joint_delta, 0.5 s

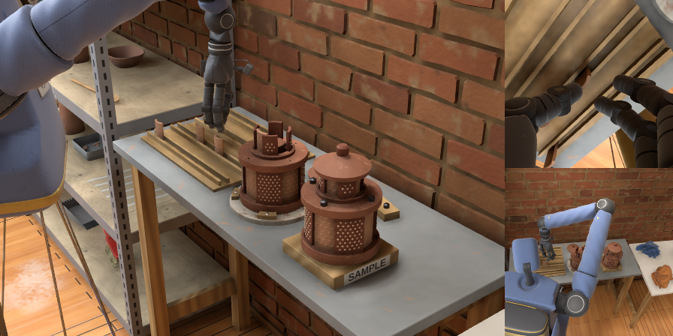R joints 122 8 -115 118 -59 23 -44, 565 99 120, -6 -3 -100, -47 -88 6, 25, tips 0 -19 177, 15 38 178, -15 18 178. Torso joints 605. Base. Camera 332 -1576 826, 16 88 -45, 98 -20 -3

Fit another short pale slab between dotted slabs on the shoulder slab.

R481492495498505477505501t500500500i500500500m500500500 B500500500
